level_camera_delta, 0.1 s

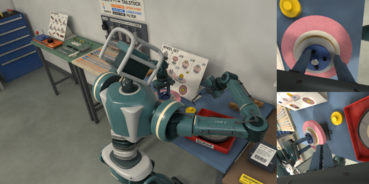R 256 786 1046, -50 70 51, 49 71 -50, 4. L 51 866 1167, 1 100 0, -90 1 -43, 55. Base. Camera 1007, -7 57 82, 99 13 0

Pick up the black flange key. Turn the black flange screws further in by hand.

R499499499500500500496 L502500483499500501499 B500500500
